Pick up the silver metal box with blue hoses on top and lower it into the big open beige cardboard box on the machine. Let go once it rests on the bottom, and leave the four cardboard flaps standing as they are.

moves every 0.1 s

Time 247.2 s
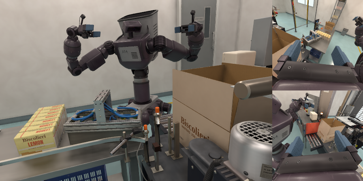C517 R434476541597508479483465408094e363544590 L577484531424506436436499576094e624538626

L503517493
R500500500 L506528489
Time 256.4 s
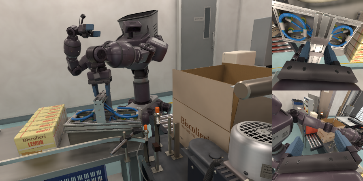C517 R434475541597508479483465408094e363544590 L459551420499600500400499503043e512515488

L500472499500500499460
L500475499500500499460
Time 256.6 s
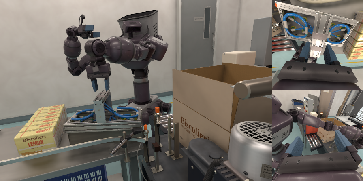C517 R434476540597508479483465408094e363544590 L459546420500600500400500503043e512512488

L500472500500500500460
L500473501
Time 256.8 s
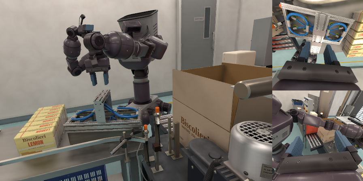C517 R434476541597508479483465408094e363544590 L459539420500600500400500503043e512508487

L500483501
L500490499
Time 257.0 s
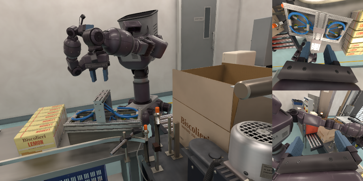C517 R434476541597508479483465408094e363544590 L459536420500600500400500503042e511506487

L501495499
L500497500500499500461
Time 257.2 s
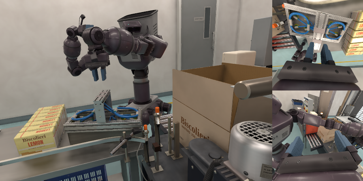C517 R434476541597508479483465408094e363544590 L459535420500600500400500503017e511505487

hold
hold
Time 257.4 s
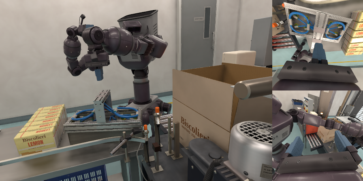C517 R434476541597508479483465408094e363544590 L459535420500600500400500502000e511505488

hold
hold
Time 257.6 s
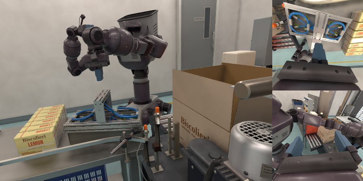C517 R434476541597508479483465408094e363544590 L459536420500600500400500502000e511505488

L500504500500500500540
L500508500500500500540
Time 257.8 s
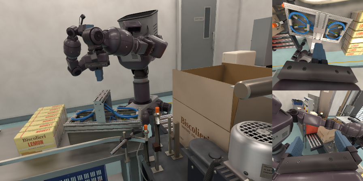C517 R434476541597508479483465408094e363544590 L459537420500600500400500502000e511505488

L500511499500500500540
L500510499500500500540
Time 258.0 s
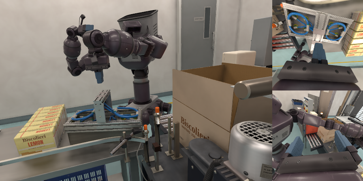C517 R434476540597508479483465408094e363544590 L459539420500600500400500502003e511507488

L500510500500501500540
R500500500 L501510500500501500540
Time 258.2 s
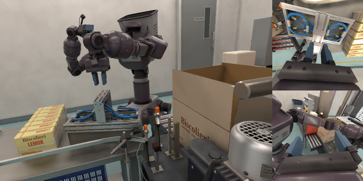C517 R434476541597508479483465408094e363544590 L459541420500600500400500503032e511508488

L501510499500500500540
L500510499500500500540
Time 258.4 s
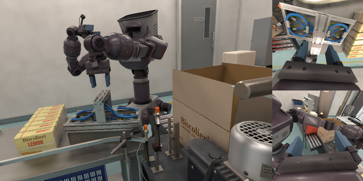C517 R434476540597508479483465408094e363544590 L459543419500600500400500503061e511509487

L500510500500500500540
L500510500
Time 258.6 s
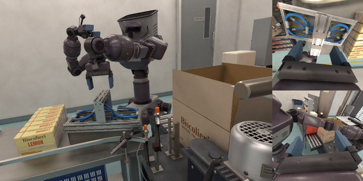C517 R434476541597508479483465408094e363544590 L459546420500600500400500503090e511510488

L500511499500501500500
L500512500
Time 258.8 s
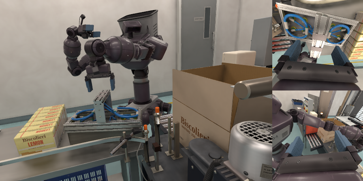C517 R434476540597508479483465408094e363544590 L459548419500600500400500504094e511511488

L500516500
L500521500
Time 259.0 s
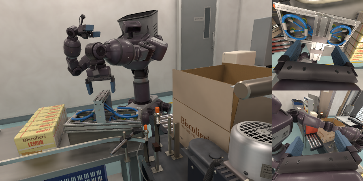C517 R434476541597508479483465408094e363544590 L459552419500600500400500504094e511513488

L500526500
L500527500
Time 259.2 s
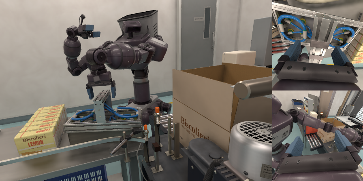C517 R434476540597508479483465408094e363544590 L459558419500600500400500504094e511515488

L500523499
L500519500
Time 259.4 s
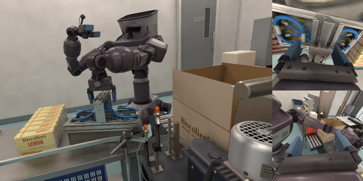C517 R434476540597508479483465408094e363544590 L459562419500600500400500504094e511518489

L500514500
L500510500
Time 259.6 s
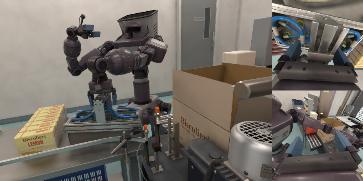C517 R434476541597508479483465408094e363544590 L459565419500600500400500504094e510519489

L500507500
L500506500
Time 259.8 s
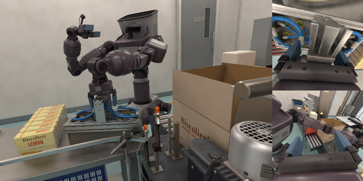C517 R434476541597508479483465408094e363544590 L459567419500600500400500504094e510520489

hold
L500501500
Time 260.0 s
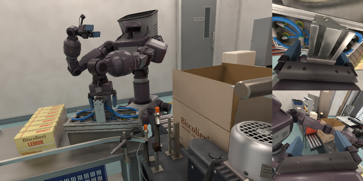C517 R434476540597508479483465408094e363544590 L459567419500600500400500504094e510520489

L500500500500500500460
L500500500500500500460
L500500500500500500460
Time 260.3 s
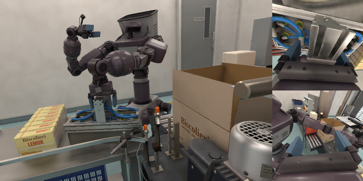C517 R434476541597508479483465408094e363544590 L459567419500600500400500504090e510520489

L500500500500500500460
L500500500500500500460
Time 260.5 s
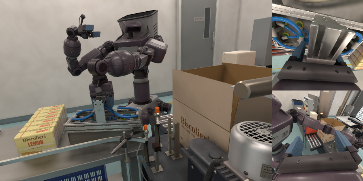C517 R434476541597508479483465408094e363544590 L459567419500600500400500504061e510520489

L500500500500500500460
L500500500500500500460
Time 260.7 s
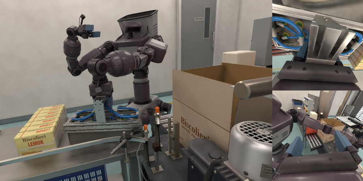C517 R434476541597508479483465408094e363544590 L459567419500600500400500504053e510520489

L500500500500500500460
L500500500500500500490
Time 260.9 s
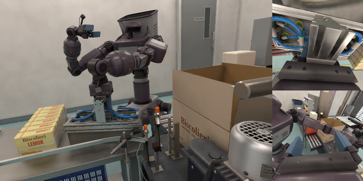C517 R434476541597508479483465408094e363544590 L459567419500600500400500504040e510520489

L500500500500500500490
L500500500500500500490
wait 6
L500493500
L500486500
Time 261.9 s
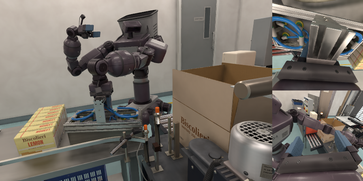C517 R434476540597508479483465408094e363544590 L459567419500600500400500503040e510520489

L500475500
L500465501
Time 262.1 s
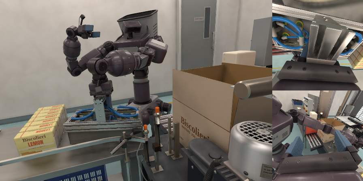C517 R434476540597508479483465408094e363544590 L459566419500600501400500503040e511519488

L500454502
L500455501
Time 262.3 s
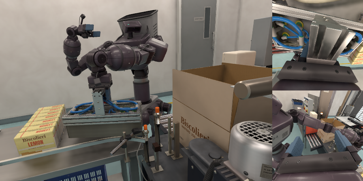C517 R434476541597508479483465408094e363544590 L459556419500600501400500504040e512515488

L499457500
L499460500
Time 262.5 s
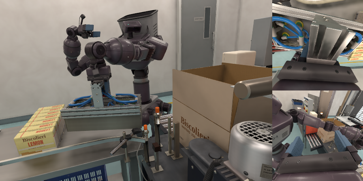C517 R434476540597508479483465408094e363544590 L459550419500600501400500504040e511511488

L500464501
L501470501
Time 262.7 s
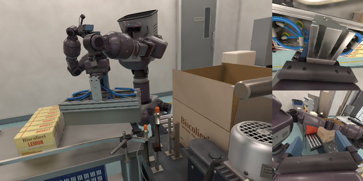C517 R434476540597508479483465408094e363544590 L459542419500600501400500504040e511506488

L501479501
L500484500
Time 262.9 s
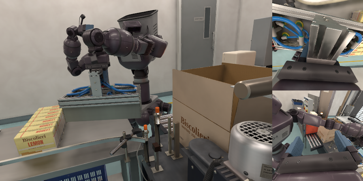C517 R434476540597508479483465408094e363544590 L460537419500600501400500504040e510504488

L499489501
hold
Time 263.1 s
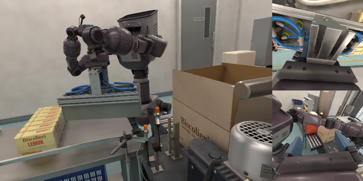C517 R434476540597508479483465408094e363544590 L459535419500600500400500504040e510503488

hold
hold
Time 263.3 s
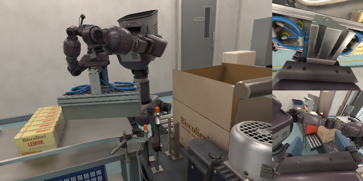C517 R434476540597508479483465408094e363544590 L459535419500600500400500504040e510503488

hold
hold
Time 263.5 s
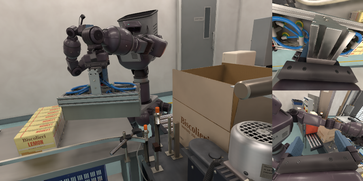C517 R434476540597508479483465408094e363544590 L459535419500600500400500504040e510503488

L501494503
hold
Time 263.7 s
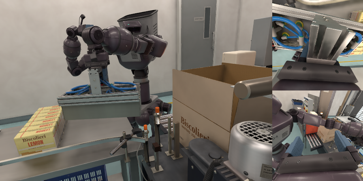C517 R434476540597508479483465408094e363544590 L459535419500600500400500504040e510504488

hold
hold
hold
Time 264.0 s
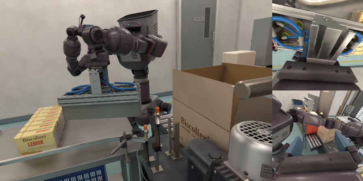C517 R434476540597508479483465408094e363544590 L459535419500600500400500504040e511504487

L502489502
L505483501500501500500
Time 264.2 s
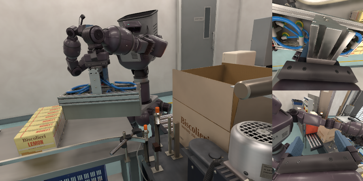C517 R434476540597508479483465408094e363544590 L460534419500600501400500504040e511504487

L508476501499503500500
L509471501499504500500
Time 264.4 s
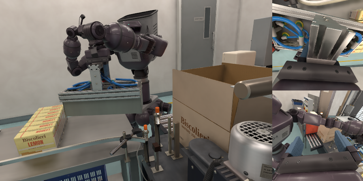C517 R434476540597508479483465408094e363544590 L462530419500600500400500507040e512502487

L513465501500505500500
L516459500500506500500e509487499
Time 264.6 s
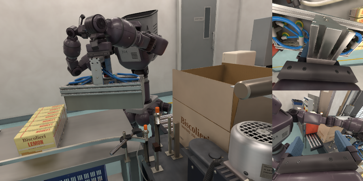C517 R434476540597508479483465408094e363544590 L465523419500600501401500511040e514499487

L522455500499508500500e513486499
L526454500499510501500e517480498
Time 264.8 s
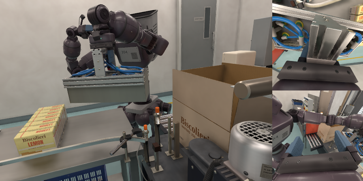C517 R434476540597508479483465408094e363545590 L468517419501600500401501516040e516497486

L531452500500511501500e520476500
L534455501500512500500e523474501
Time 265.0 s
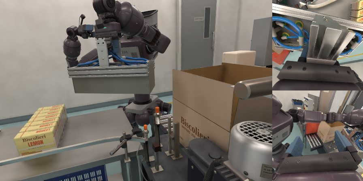C517 R434476540597508479483465408094e363544590 L477505419500600500404500528040e521492485

L537461500500513500500e528473502
L540464499499513500500e533473503
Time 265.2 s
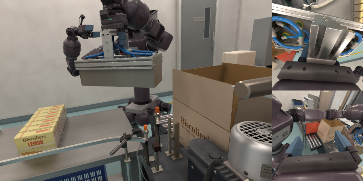C517 R433476540597508479483465408094e363544590 L485499418500600501408500539040e527487485

L545467500499513500500e535474505
L547471500500513500500e536475506
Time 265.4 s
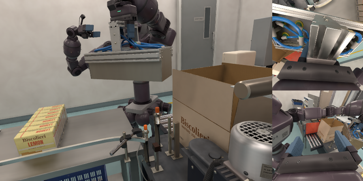C517 R434476540597508479483465408094e363544590 L495493418500600500413500549040e535481485

L548477500500514500500e537477508
L549482499500514500500e536481509
